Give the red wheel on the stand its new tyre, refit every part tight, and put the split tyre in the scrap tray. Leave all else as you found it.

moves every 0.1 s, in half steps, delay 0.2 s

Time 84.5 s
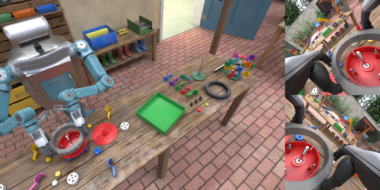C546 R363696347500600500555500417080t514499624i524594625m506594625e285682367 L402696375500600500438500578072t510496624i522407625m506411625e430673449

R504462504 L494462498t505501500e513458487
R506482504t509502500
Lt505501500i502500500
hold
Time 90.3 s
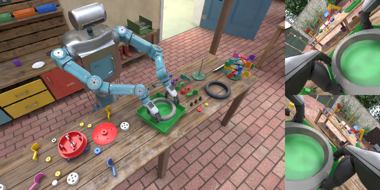C546 R509722409499600500568500427080t515500624i524594625m507594625e420662435 L543721444501600500426500568075t511498624i522406625m506410625e516669533

R506518506e507500514 L492520496
R504516506e507500512 L492518496
R506508506e505498510
Rt506500501i501501500m500504500 L494502496
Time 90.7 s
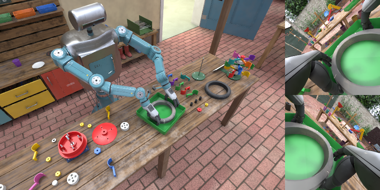C546 R509727409499600499568500427080t515499624i524595626m507594625e422662437 L543727444501600500426500568075t511498624i522406625m506410625e515671533

R502498504t506497501i501504500m500505500 L498498500t504502500i502500500m500498500
R498498500i501505500 L502498502t504505500i502497500m500494500
R496500498t506497500i500504500m500502500 L502498502t504508500i501495500m500492500
R494500494t504498500i499501500 Lm500493500
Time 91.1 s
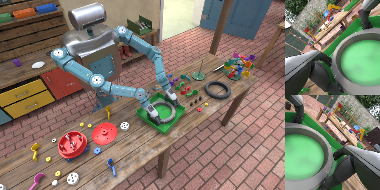C546 R509727409500600500569500427088t518496625i525599626m507599625e421662436 L544727444500600500427500568081t513501624i523403625m506406625e515671533

Lt502505500i500498500
Rt499499500
R498502500t496500500 Lt501501500
Rt495501500 Lt500499500
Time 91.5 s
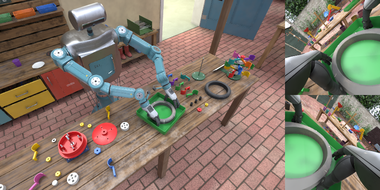C546 R508727408500600500568500427090t520494625i524599626m507599626e420663435 L544727444500600500427500568092t515507624i524400625m506401625e515671533

hold
hold
hold
L500480500
L500462500
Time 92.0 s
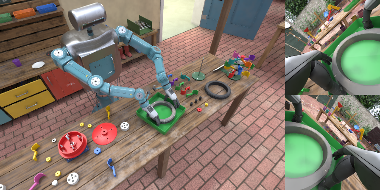C546 R508727408500600500568500427089t516495625i524599626m507599626e420663435 L544727444500600500427500568091t515506624i524400625m506401625e515671533

R500498500 L500450500
L500450500500498502500t500496500i500503500m500503500
L502452500500490500500t500495500i500505500m500505500
L502460500500480496500
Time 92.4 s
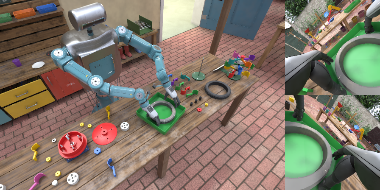C546 R508727408500600500568500427089t515495625i524599626m507599626e420663435 L544719444500600500427500568090t515506624i524400625m506401625e517668534

L502466500500472494500t500491501i500504500m500504500
L502470500500466494500t500499500i500501500m500501500
L502472500500464492500t500501500
L502472500500462492500
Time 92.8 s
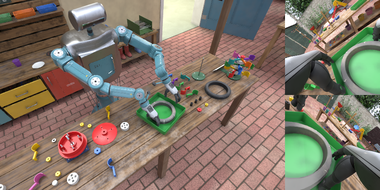C546 R508727408500600500568500427089t515495625i524599626m507599626e420663435 L544711444503600500417503556077t515498625i523406625m506406625e517666531

L504470500500462492500
R500498500 L504470500500462492500
R500484500 L502472500500464494500
R500468500e495484478 L502472500500464494500e490484461
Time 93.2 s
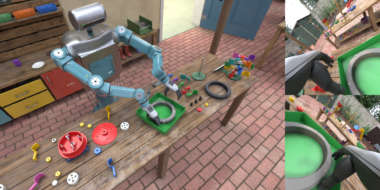C546 R508727408500600500568500427089t515495625i524599626m507599626e420663435 L545705444508600501405508531079t515500625i523406625m506406625e515665524

R500456500e494474472 L502472500500464492500e490482459
R500452500e494470472 L504472500502464492500
R496450498500502500500e492472471 L504472500502464492500
R490446497500504500500i500498500m500498500 L504472500500462492500
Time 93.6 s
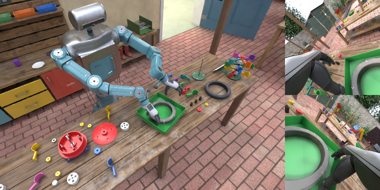C546 R508719408500600500568500427089t515495625i524599626m507599626e419658430 L546698445513599505401513501079t515500625i523406625m506406625e513662516

R478436495500506500500t500502500i500496500m500496500 L502472500500462492500
R468422494502510500500m500496500 L502472498500464494500
R462414492502512500500i500497500 L502472498500464494500
R462412492500512502500t500502500 L502474498500464492500e479462457
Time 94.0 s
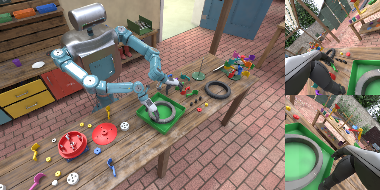C546 R504705408501600500565499424084t516497625i524596626m507596625e414653422 L547692445516598509405518474080t515500625i523406625m506406625e509659506

R464414492500512502500t500502500 L502472500500464492500e486436459
R466422492500510502500t499500500i500501500m500499500 L504470500500464492500e482430459
R472440492500508500500t500510501i500495500m500493499 L506470500500464494500e469440456
R482458495502506500500t500501500i500500499m500499500 L504474498498466494500
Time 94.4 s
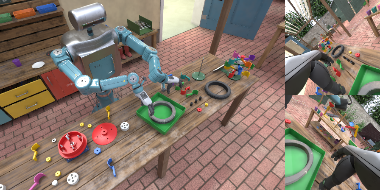C546 R497689406500600500559499419081t516498625i524594626m507595626e409645415 L547687445518597513414522453080t515500625i523406625m506406625e505647498

R492478498t500509501i500496501m500495500 L504480498498474494500
Rt500496499i500503500m500504501 L502488500500482496500
Rm500503500 L502494502
R500500500 L500496500
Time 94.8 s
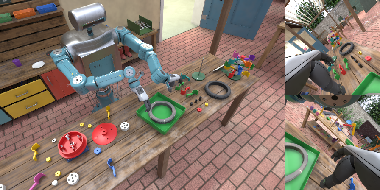C546 R494681405501600500556500417072t515504626i524592626m506590625e408643413 L548682445519597517428525436080t515500625i523406625m506406625e496641489

Rt500498499
hold
hold
hold
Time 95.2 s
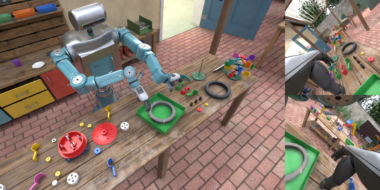C546 R494681405500600500556500417080t515500624i524594626m507594625e408643413 L548681445519597517429526434080t515500625i523406625m506406625e495641488

R495504482 L496502496500506502500
R489508457500496500500 L493502490500514502500
R480514429500494500500e469500476 L489504483500522504500
R475518410500492500500 L487504479500530506500
R472518400498492500500 L485504477502534506500
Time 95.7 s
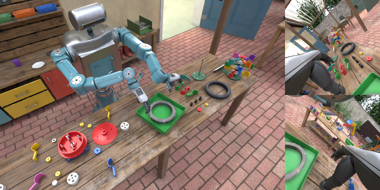C546 R492683399500600500557500418080t515499624i524594626m507594625e404643410 L547681443519597516425525439080t515500625i523406625m506406625e498642491

R472518404500492500500 L483506475502536506500
R477514424 L484506473500536508500
R485510447500496500500 L484504473500536508500
R494504474 L483504475500536508500
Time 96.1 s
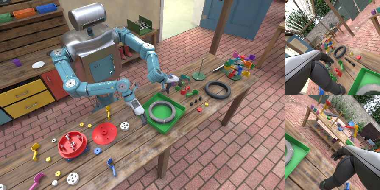C546 R487686379500600500562500421080t515499624i524595626m507594625e398644406 L544683438518598512411522460080t515500625i523406625m506406625e503644495

L483506475500536506500
L486506473500536506500
L486504473500536508500
L484504473500536508500e513496515
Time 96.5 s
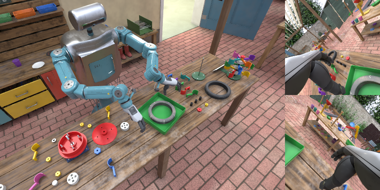C546 R485687375500600500563500422080t515499624i524595626m507594625e398645406 L540684432516598507403517485080t515500625i523406625m506406625e506645499

L484504473500536508500
L485504475500536506500
L485506475500538506500
L484506473500538508500
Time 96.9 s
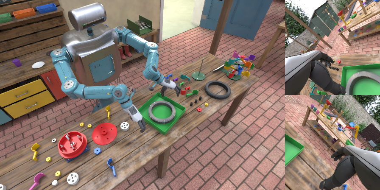C546 R485687375500600500563500422080t515499624i524595626m507594625e398645406 L537684426512599504401512511080t515500625i523406625m506406625e509645501

L484504473500536508500
L484504473500536506500
L484506473500536506500
L486506473500536508500
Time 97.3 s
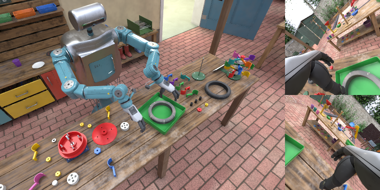C546 R485687375500600500563500422080t515499624i524595626m507594625e398645406 L533686421508600501408507538080t515500625i523406625m506406625e510646503

L486504473500536508500
L486504473500534506500
L487504477500530506500e498494496
L489504481500524504500
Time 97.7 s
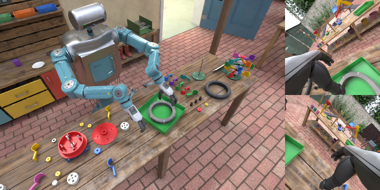C546 R485687375500600500563500422080t515499624i524595626m507594625e398645406 L530687415503600500421503561080t515500625i523406625m506406625e510646503

L493502488500518504500
L494502492500510502500
hold
hold
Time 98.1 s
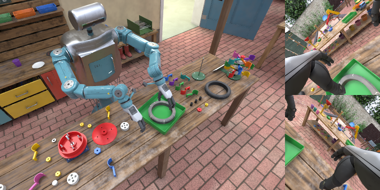C546 R485687375500600500563500422080t515499624i524595626m507594625e398644406 L528687412500600500431500573080t515500625i523406625m506406625e509646503

hold
B500501500
B501505500
B501511499
B502518498
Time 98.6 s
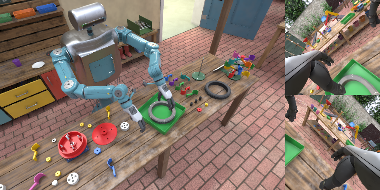C546 R485687375500600500563500422080t515499624i524595626m507594625e398644407 L528687411500600500432500573080t515500625i523406625m506406625e510646503

B502525498
B503531498
B504536497
B504541497
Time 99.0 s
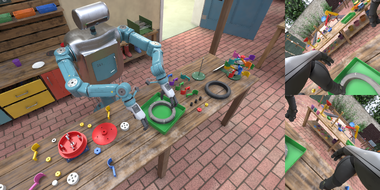C546 R492687379500600500563500422080t515499624i524595626m507594625e406644412 L534687416500600500432500573080t515500625i523406625m506406625e518646508

B505546496
B505551496
B506556496
B506559495
